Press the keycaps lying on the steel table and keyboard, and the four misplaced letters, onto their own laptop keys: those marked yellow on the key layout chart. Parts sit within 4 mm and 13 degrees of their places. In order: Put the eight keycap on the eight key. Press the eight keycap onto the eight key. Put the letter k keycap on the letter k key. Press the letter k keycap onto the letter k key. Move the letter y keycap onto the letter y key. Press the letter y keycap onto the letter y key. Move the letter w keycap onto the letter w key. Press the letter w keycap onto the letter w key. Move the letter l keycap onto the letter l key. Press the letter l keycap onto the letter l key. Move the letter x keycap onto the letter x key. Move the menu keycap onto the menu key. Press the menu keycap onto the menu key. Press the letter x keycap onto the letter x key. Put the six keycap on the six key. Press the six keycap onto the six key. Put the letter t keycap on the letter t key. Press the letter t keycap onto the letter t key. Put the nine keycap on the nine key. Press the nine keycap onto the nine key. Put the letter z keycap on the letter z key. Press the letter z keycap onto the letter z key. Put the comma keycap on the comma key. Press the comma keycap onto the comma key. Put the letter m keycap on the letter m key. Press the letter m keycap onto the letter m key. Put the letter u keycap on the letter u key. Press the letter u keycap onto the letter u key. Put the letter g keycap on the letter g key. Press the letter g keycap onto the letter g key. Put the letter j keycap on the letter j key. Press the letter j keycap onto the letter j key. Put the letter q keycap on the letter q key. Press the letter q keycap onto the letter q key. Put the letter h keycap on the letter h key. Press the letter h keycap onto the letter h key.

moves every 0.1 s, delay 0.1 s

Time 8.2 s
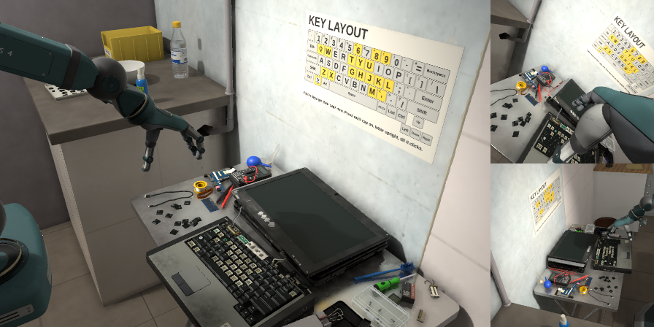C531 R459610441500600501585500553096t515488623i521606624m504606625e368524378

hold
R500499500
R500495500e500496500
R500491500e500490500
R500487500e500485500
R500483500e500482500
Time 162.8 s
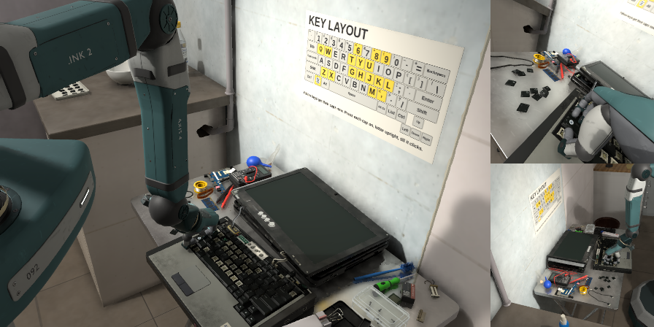C531 R471668440483597516571500570014t517526607i517567607m506543574e462529408

hold
Ri500495500
Rt500503500i500495500
Rt499499500i500495500
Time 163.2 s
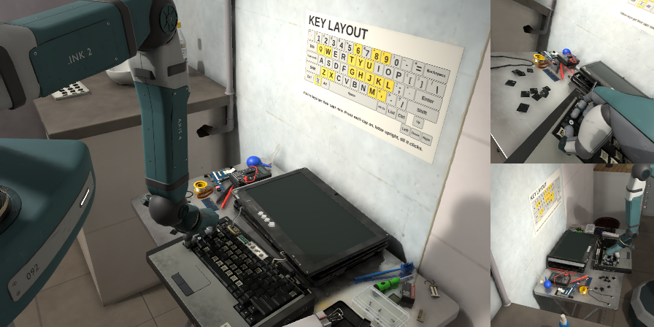C531 R471668440483597516571500570008t518530607i518563608m506543574e462529408

Rt500496500i501495500
Ri501495500
Ri501495500
Rt500500499i500499500
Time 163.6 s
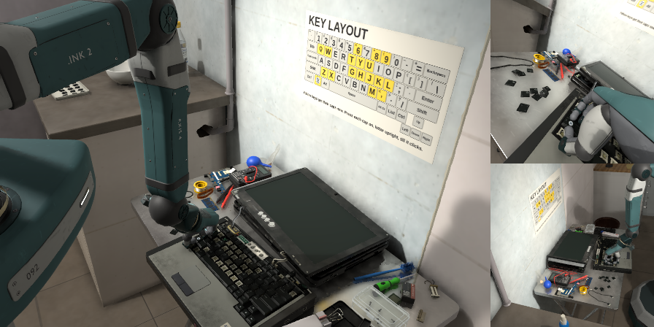C531 R471668440483597516571500570007t518528607i519558608m506543574e462529408

Rt500503499i500498498m500500498
Rm500500497
hold
Rm500500497
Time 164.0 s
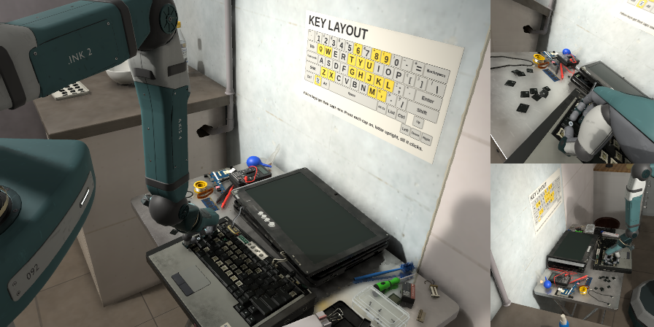C531 R471668440483597516571500570006t518529606i518557608m506543573e462529408

hold
Rm500500498
hold
hold
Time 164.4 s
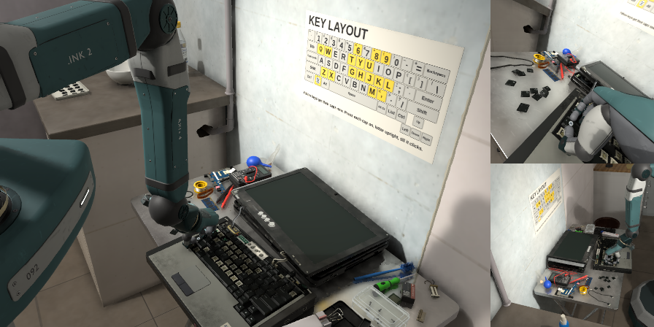C531 R471668440483597516571500570006t518529606i518557608m507543570e462529408

hold
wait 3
R500497500
R500493500
R500485499
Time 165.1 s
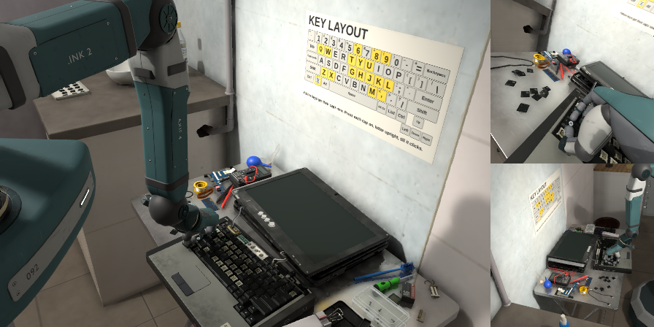C531 R471667440483597516571500570006t518529607i518557608m507543570e462529408

R500478499
R500484500
hold
R499500500
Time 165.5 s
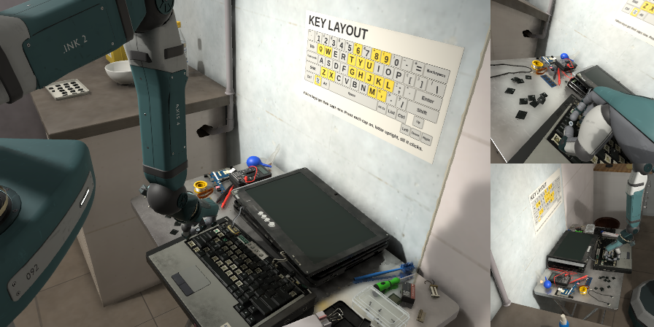C531 R471660440484597517571500570006t518529607i518557608m507543570e461522407

hold
R500500499500501500500
R500504493503504502500
R499509486506508503500
